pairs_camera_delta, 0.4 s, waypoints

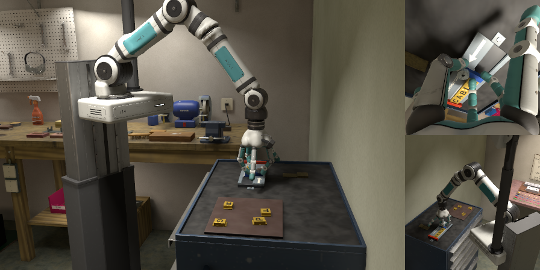R 188 123 1373, 3 97 23, -85 -10 52, 36, tips 0 -26 146, 108 -35 134, 16 21 147, -15 21 146, -113 -36 129. Camera 475, -3 -97 -22

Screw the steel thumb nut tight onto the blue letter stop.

position x=+15 y=-3 z=+12 rotation rx=-0.1 ry=+0.0 rz=-0.1 grip=+1 thumb thumb_x=+0 thumb_y=+0 thumb_z=+0 index index_x=+4 index_y=-1 index_z=-5 middle middle_x=+0 middle_y=+0 middle_z=+0 ring ring_x=+0 ring_y=+0 ring_z=+0 little little_x=+0 little_y=+0 little_z=+1
